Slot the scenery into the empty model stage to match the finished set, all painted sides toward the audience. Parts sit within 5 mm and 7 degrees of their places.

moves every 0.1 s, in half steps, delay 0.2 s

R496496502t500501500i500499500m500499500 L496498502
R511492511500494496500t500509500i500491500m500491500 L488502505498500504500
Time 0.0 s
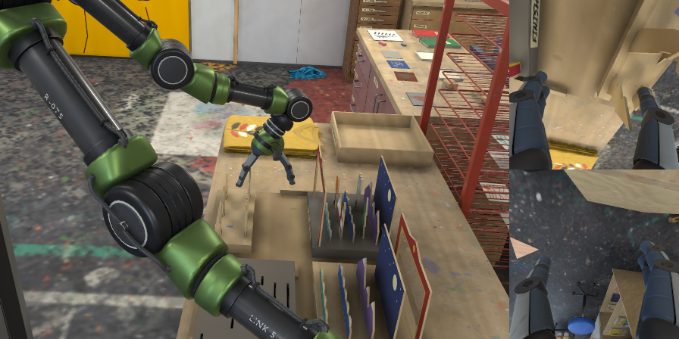C528 R515681350500600500598500520126t500425646i512574647m488574647e466592399 L514680572500600500402500480126t500575645i512426647m488426647e452594560

R535486524499482490500t500512500i500488500m500488500 L477508511496502508500
R562478544497470484500t500511500i500489500m500489500 L470508526493504512500
R579470559495458480500t500510499i500490499m500490499 L473502549493504510500
R588460577495450476500t500511500i500489500m500489500 L483488577496504504500
R591452591496444474500t500511500i500489500m500489500 L492478606496502496500
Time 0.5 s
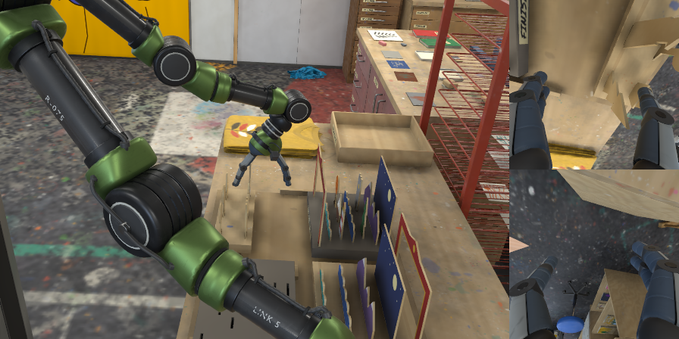C528 R523678355507600500594494534104t500439646i512560647m488560647e465595404 L511682576495600497402494481126t500575645i512426647m488426647e454591562

R588444607496438474500t500512500i500488500m500488500 L491470628498502492500
R583436621495434476500t500511500i500489500m500489500 L484466645501502488500
R574430637493428478500t500511500i500489500m500489500 L471466661503502488500
R566426648491424477500t500511500i500488500m500488500 L458466670505502486500
R551424659491420479500t500512500i500488500m500488500 L440468675507502486500
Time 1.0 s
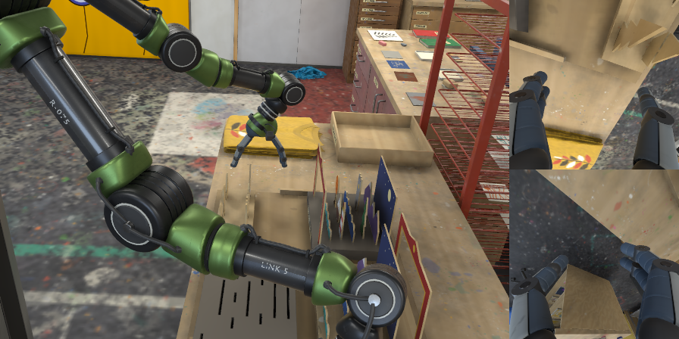C528 R543667377524597503568481571070t500456646i512543647m488543647e460604419 L509677602500600496401499483126t500575645i512426647m488426647e453588575

R536422668489420481500t500512500i500488500m500488500 L422470676507502486500
R518422671487418485500t500512500i500488500m500488500 L402472673509502486500
R502424672485418489500t500513500i500488500m500488500 L386472668511502489500
R488428668484418491500t500513500i500487500m500487500 L367474657513502491500
R476432663482420495500t500506498i500495499m500495499 L351474646512500493500
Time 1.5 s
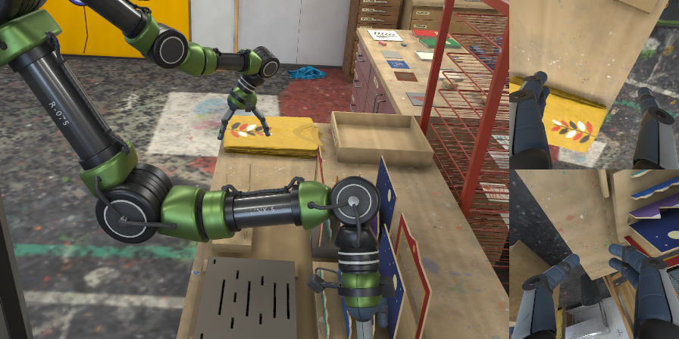C528 R551651412531594511515484598035t500473646i512526647m488526647e451611433 L494671638509600500402509485126t500575645i512426647m488426647e440592588

R467440656480420497500t500517494i500486496m500486496 L336476629512498495500
R459446648478422499500t500506499i500496499m500496499 L327474612514498497500
R452454639478426501500t500514495i500489496m500489496 L318474594514496499500
R448460629478430503500t500495502i500502501m500502501 L313472577514496501500
R447466617478432503500t500493503i500504502m500504502 L312472559514494503500
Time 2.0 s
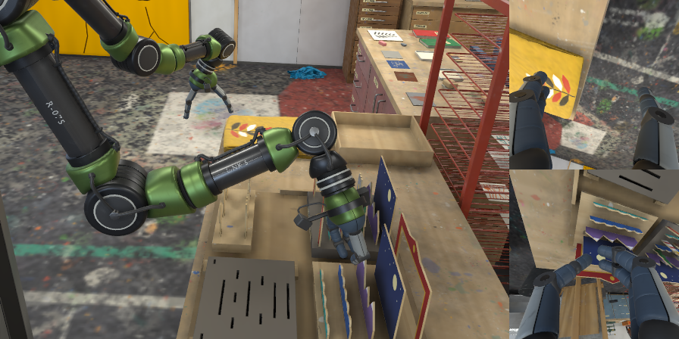C528 R544639445526596513459499591007t500489643i512513645m488513645e442615442 L461666666514599509402515485126t500575645i512426647m488426647e420601593

R446472607476436505500 L315470543514492505500
R448478595476440505500 L324470528514492507500
R449484587476444507500 L333468516512490507500
R453488577478450507500 L347470505510492507500
R456492568480454507500 L364472498510492507500
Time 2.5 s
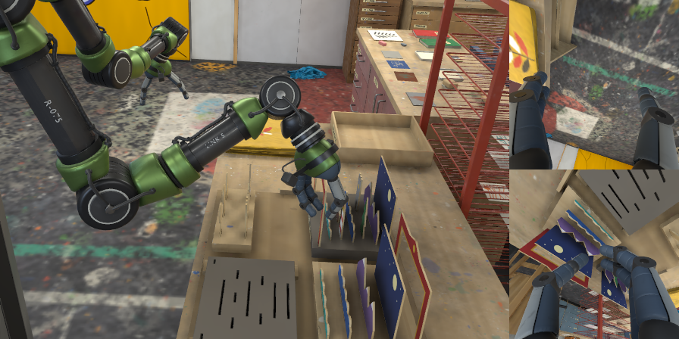C528 R534633468518598505423511562017t500483646i512517647m488517647e437617448 L424660676511598518403514481126t500575645i512426647m488426647e403609589

R463494558482460507500 L386476493508492506500
R467496548484466507500 L408480491508492506500
R476498535488476505500 L438486490
L466492492
L486496495
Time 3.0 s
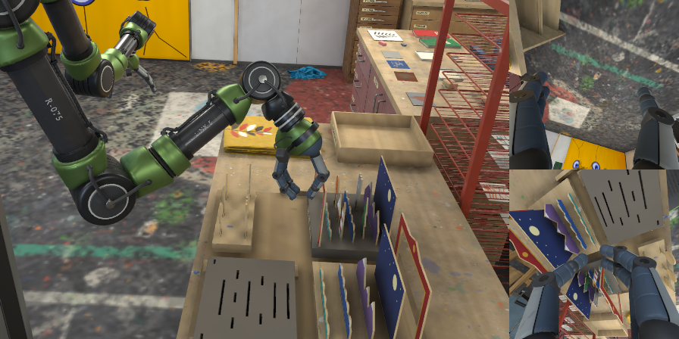C528 R526632480513599495407514535017t500482646i512517647m488517647e434617451 L400655676506597524403512477126t500575645i512426647m488426647e395613583

R498498498500498500500
R498498498
hold
hold
hold
R496498496 L498496496
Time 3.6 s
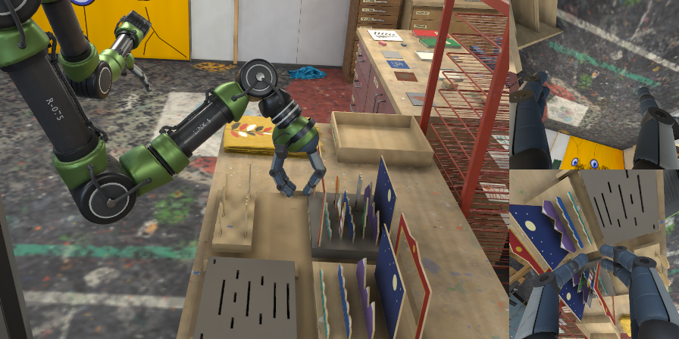C528 R525632481513599495407514534017t500482646i512517647m488517647e434617452 L399655676506597524403511477126t500575645i512426647m488426647e395613583

hold
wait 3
B499497495
B495492484
L498496496 B492487475
B493489478
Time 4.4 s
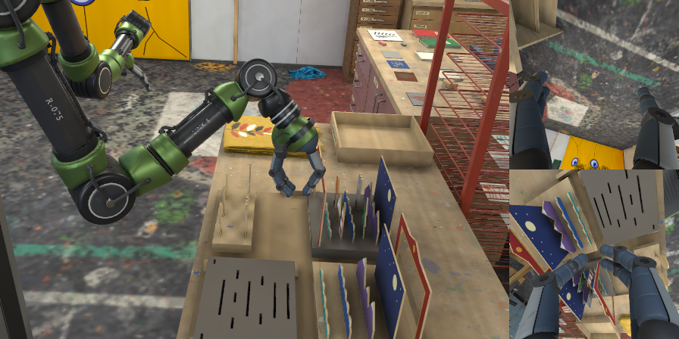C528 R525632479513599495407514535017t500482646i512517647m488517647e433617449 L400655675506597524403511477126t500575645i512426647m488426647e396613581

hold
hold
hold
hold
hold
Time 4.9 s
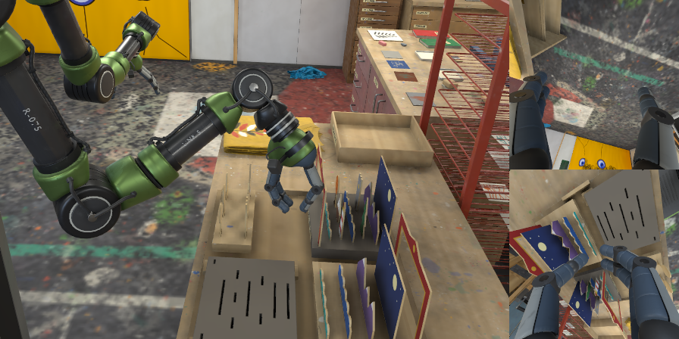C528 R523632466513599495409514539017t500482646i512517647m488517647e430617444 L407654668507597524402512482126t500575645i512426647m488426647e399613577

hold
R495498488
hold
hold
hold
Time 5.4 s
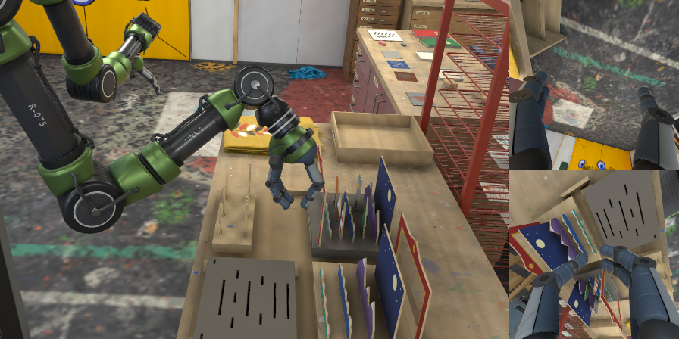C528 R523632468512599494409514539017t500482646i512517647m488517647e430617444 L408655670507597524402511482126t500575645i512426647m488426647e398613577

hold
hold
hold
R496506494e500506500 L498502496e500506500
R498518494e502520500 L498516496e500520502
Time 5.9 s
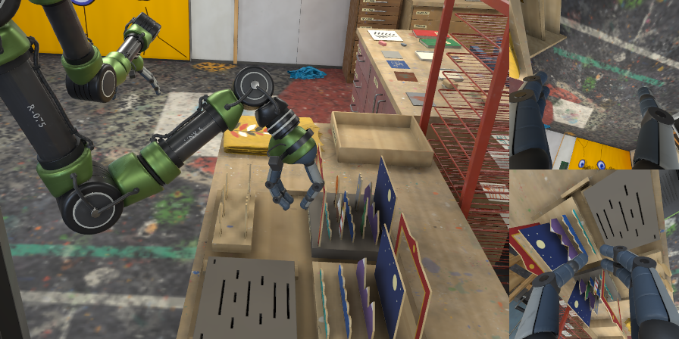C528 R523632469512599494409514539017t500482646i512517647m488517647e430617444 L408655670507597524402511482126t500575645i512426647m488426647e399613577

R498536496e502538500 L498536498e500538502
R498554500e500550500 L498554498e500550500
R498566500e496556498 L498566498e500554500
R498564500e496554498 L498564498e500554498
R498558498e498554500 L498556498e500552500
